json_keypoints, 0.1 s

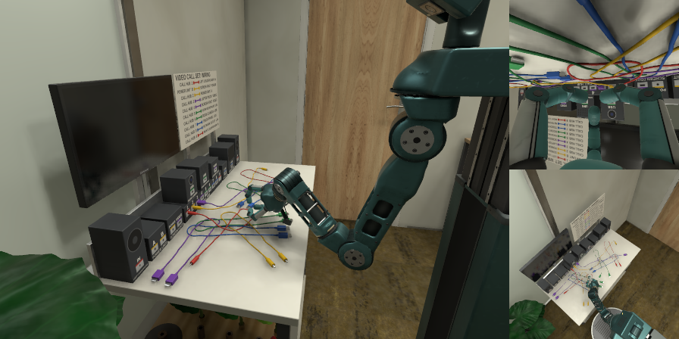R 513 -173 60, 79 -28 -54, 55 70 45, 21, tips 0 -19 137, 16 9 136, -16 10 137. Base. Camera 274 690 535, 23 -91 -35, -97 -24 -1
{"arm": {"points": [417.9, -139.5, 124.8, 501.6, -187.5, 50.6, 524.2, -158.9, 68.8], "thumb": [0.0, -18.9, 136.6], "index": [15.8, 9.1, 136.2], "middle": [-16.5, 9.5, 136.5]}, "base": [0.0, 0.0, 0.000]}

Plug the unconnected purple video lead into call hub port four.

{"arm": {"points": [418.5, -121.9, 115.5, 513.0, -159.5, 48.5, 532.6, -135.4, 75.1], "index": [15.9, 9.4, 136.4], "middle": [-16.7, 9.7, 136.7]}}
